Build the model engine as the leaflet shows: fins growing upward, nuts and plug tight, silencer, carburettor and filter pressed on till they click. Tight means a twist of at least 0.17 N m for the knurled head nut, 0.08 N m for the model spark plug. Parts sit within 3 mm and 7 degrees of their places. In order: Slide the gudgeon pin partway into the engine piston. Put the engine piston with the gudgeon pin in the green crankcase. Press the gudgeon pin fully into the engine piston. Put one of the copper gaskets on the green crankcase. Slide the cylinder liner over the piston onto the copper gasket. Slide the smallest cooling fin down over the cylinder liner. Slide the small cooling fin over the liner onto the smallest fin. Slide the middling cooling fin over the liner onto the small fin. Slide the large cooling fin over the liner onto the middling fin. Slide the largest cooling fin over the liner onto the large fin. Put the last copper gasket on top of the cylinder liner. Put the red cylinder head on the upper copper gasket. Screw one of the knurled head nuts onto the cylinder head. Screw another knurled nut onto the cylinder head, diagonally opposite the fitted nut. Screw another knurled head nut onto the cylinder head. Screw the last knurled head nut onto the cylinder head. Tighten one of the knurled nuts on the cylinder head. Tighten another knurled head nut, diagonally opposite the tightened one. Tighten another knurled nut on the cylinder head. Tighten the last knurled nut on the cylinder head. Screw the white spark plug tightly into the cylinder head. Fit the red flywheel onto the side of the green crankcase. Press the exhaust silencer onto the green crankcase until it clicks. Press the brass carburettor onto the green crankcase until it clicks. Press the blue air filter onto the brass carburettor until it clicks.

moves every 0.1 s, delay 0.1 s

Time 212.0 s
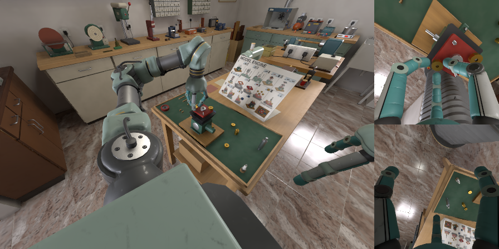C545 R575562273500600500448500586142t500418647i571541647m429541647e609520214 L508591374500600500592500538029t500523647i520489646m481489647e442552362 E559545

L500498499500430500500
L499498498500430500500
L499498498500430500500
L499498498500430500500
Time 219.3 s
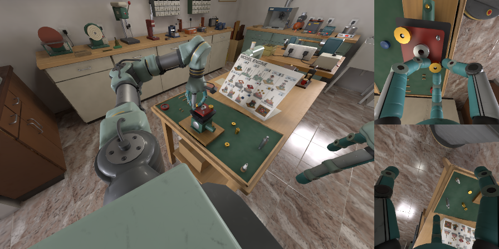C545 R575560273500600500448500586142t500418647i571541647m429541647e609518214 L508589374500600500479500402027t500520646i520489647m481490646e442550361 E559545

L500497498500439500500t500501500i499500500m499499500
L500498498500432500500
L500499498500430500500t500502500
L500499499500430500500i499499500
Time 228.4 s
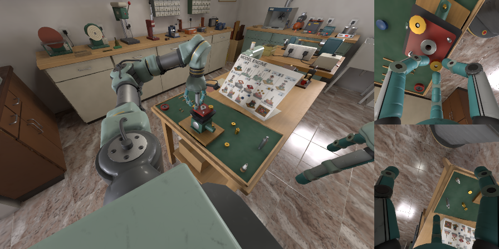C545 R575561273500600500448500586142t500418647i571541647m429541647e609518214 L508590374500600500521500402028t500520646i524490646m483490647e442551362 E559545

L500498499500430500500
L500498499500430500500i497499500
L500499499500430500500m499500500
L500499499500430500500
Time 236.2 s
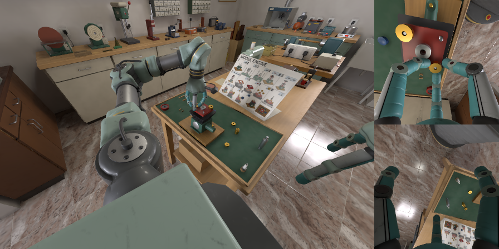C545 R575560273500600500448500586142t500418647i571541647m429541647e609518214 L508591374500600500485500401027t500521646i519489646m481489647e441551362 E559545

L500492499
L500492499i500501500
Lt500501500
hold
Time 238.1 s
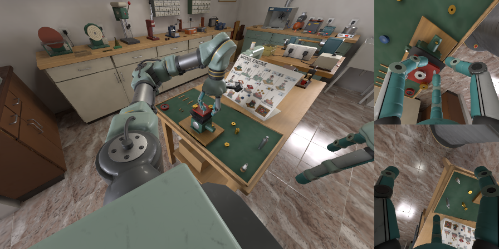C545 R575560273500600500448500586142t500418647i571541647m429541647e609518214 L528589358500600501535501406038t500527647i523486647m477487647e465555367 E559545

L536549470500473499500e538531499
L534549471500474499500e536530497
L533547472500475500500
L528539476500479499500
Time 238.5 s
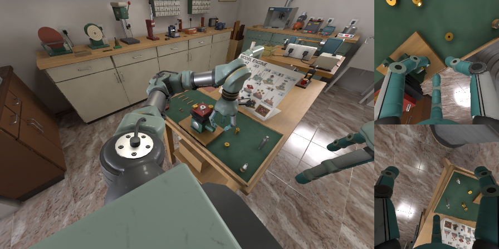C545 R575560273500600500448500586142t500418647i571541647m429541647e609518214 L541605349500600500562500422038t500527647i523486647m477487647e477565366 E559545

L522530481500484499500
L514518487500489499500
L506509493
hold
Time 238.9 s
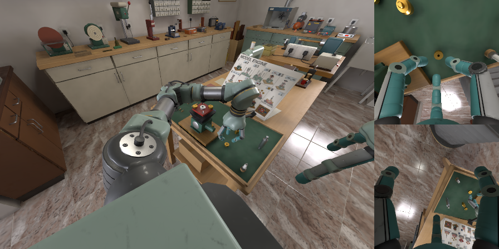C545 R575560273500600500448500586142t500418647i571541647m429541647e608518214 L547615343500600500575500434038t500527647i523486647m477487647e482571365 E559545

hold
hold
L500507499
L501515499
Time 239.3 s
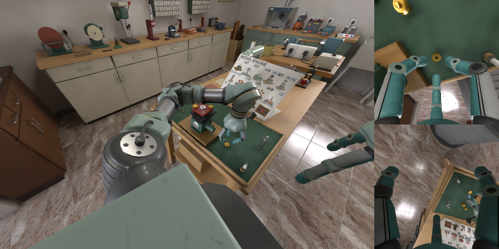C545 R575560273500600500448500586142t500418647i571541647m429541647e608518214 L548616343500600500576500435038t500527647i523486647m477487647e483572365 E559545

L501522499
L500523499
L500520498
L500517498
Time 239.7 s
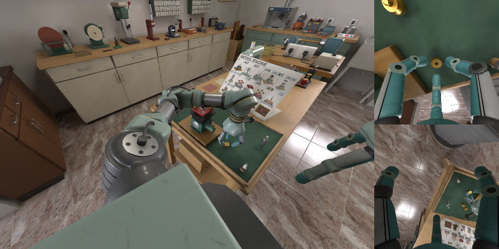C545 R575560273500600500448500586142t500418647i571541647m429541647e608518214 L548623343500600500576500435038t500527647i523486647m477487647e483575364 E559545

L500510498
hold
hold
Lt500495500i495503500m504503500
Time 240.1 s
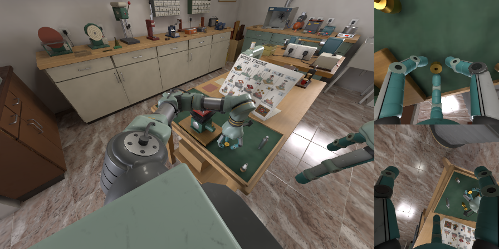C545 R575560273500600500448500586142t500418647i571541647m429541647e608518214 L548627342500600500576500435038t500527647i523486647m477487647e482578363 E559545

Lt500494500m505503500
Lt500494500i495503500m505503500
Lt500494500i494503500m505503500
Lt500494500i494503500m505503500
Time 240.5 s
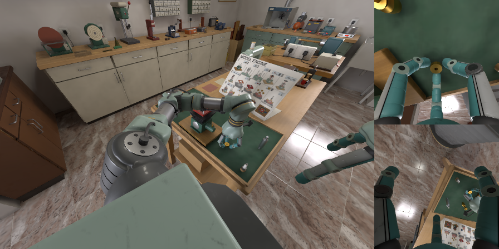C545 R575560273500600500448500586142t500418647i571541647m429541647e608518214 L548627342500600500576500435024t500520647i518490647m482490647e482578363 E559545

Lt500494500i494503500m505503500
Lt500499500i497502499m502501499
Lt500495497i492505496m508504496
Lt500491495i487508492m513507493
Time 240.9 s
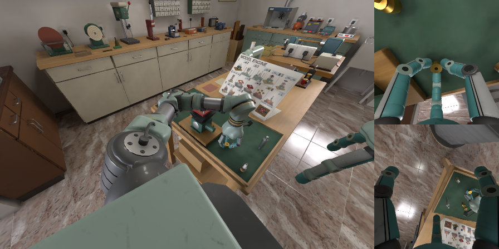C545 R575560273500600500448500586142t500418647i571541647m429541647e608518214 L548627342500600500576500435020t500517648i516491648m483491648e482578363 E559545

Lt500488494i485509491m515509492
hold
Li486508492m515508492
hold
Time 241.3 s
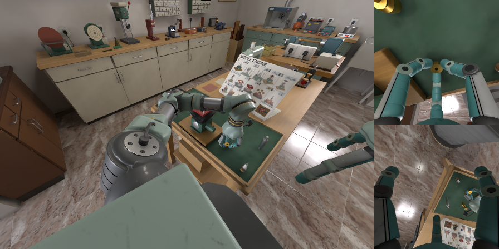C545 R575560273500600500448500586142t500418647i571541647m429541647e608518214 L548627342500600500576500435018t500516647i515492647m484491647e482578363 E559545

hold
L499493499500498500500
L498488500500494500500
L496482502500484500500
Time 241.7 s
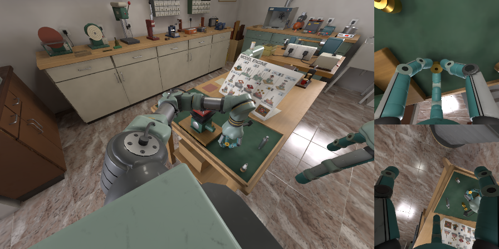C545 R575560273500600500448500586142t500418647i571541647m429541647e608518214 L548626342500600500577500436018t500516646i515492647m485491647e482578363 E559545

L493479504500473500500e496490503
L490477505500464500500e492488504
L489476506500460500500e490485505
L488476507500458500500
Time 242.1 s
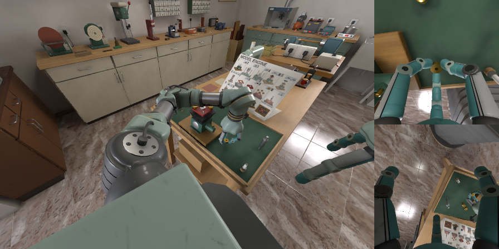C545 R575560273500600500448500586142t500418647i571541647m429541647e608518214 L546619344501600500595499468018t500516646i515492647m485491647e479574365 E559545

L488476507500458501500e491487504
L489477506499460501500e493487503
L490479505500462500500e492487503
L490480506500462500500e491486503
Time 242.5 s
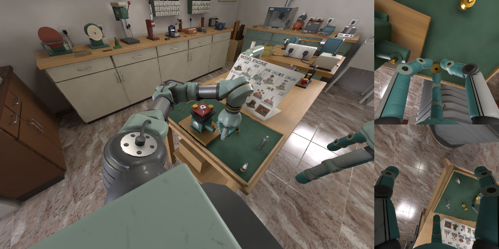C545 R575560273500600500448500586142t500418647i571541647m429541647e608518214 L542612347500600500600500509018t500516646i515492647m485491647e477570365 E559545

L490480506500460500500i485507492m514509492
L489480506500458501500
L489480506500457501500e491489502
L489480506500457500500e490485502
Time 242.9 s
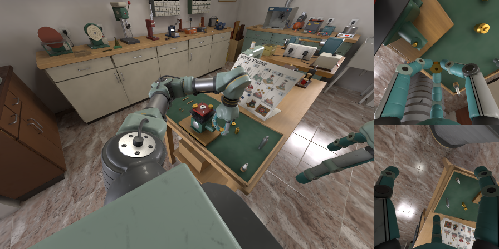C545 R575560273500600500448500586142t500418647i571541647m429541647e608518214 L539606349500600500585500553018t500516646i514491647m484492647e474566366 E559545

L489480507500458500500e489484502
L488480506500458500500
L488480506500458501500e491488501
L489479506500457500500e493489500
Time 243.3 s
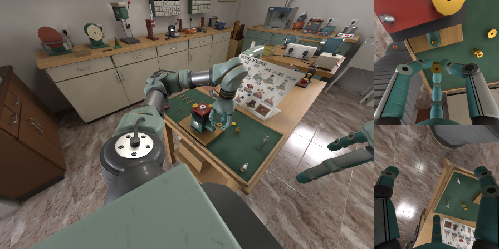C545 R575560273500600500448500586142t500418647i571541647m429541647e608517214 L535600352500600500549500587018t500516646i514491647m484492647e470561367 E559545

L489480507500457500500e492487500
L489480507500457500500e492489500
L488482507500459501500e491487500
L489484505500462501500e493490500
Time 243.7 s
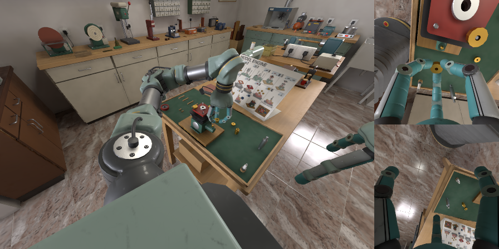C545 R575561273500600500448500586142t500418647i571541647m429541647e609518214 L531594355500600500496500600018t500516646i514491647m484492647e466557367 E559545

L490485505500464500500e492491500
L491487505500463500500e491493500
L490487505500460500500e493495499
L489486506500458500500e493492500
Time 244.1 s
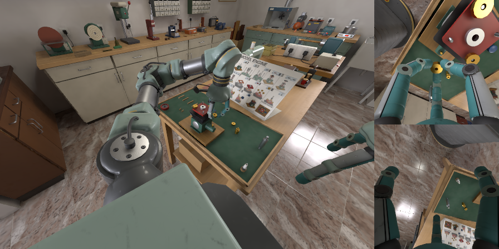C545 R575560273500600500448500586142t500418647i571541647m429541647e609518214 L528589357500600499454501589018t500516646i514491647m484492647e463553367 E559545

L489487506500458500500e492494499
Re500501501 L489487506500459500500e491491499
L489488506500460500500e493493499
L489491506500461501500e492494498
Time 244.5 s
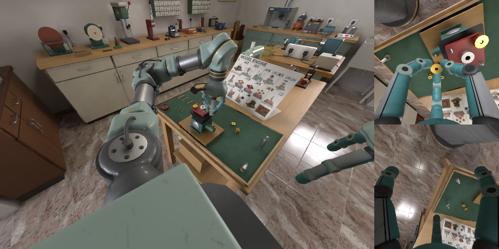C545 R575560273500600500448500586142t500418647i571541647m429541647e609518214 L525586359500600500421501562018t500516646i514491647m484492647e460552366 E559545

L490494506500461500500
L490499506500461500500
L489501506500459500500e490500497
L488502506500458500500e490500498
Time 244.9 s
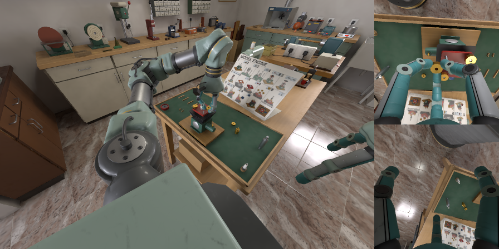C545 R575560273500600500448500586142t500418647i571541647m429541647e609518214 L522584362500600500402501520018t500516646i514491647m484492647e457550366 E559545

L489502506500458500500e490503499
L490502505500463500500e493505499
L492502503500471500500i486509492m515507492
L495501502500482500500
